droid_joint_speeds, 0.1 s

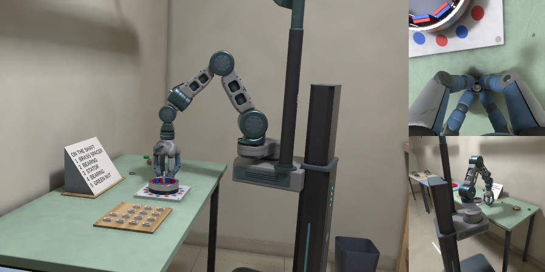R joints -81 54 23 120 0 37 64, 390 314 21, 1 0 -100, 79 -61 1, 18, tips 0 -18 158, 18 0 158, 0 19 158, -19 0 158. Torso joints 568. Base. Camera -429 1643 456, 43 -89 -16, -89 -45 5

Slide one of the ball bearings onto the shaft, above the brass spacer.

[0.00, 0.00, 0.00, 0.00, 0.00, 0.00, 0.00, 0.97, 0.000, 0.021, -0.018, -0.035, 0.000, -0.016, 0.000, -0.030, -0.017, 0.031, 0.000, -0.018, 0.000, 0.000, 0.000, 0.00]
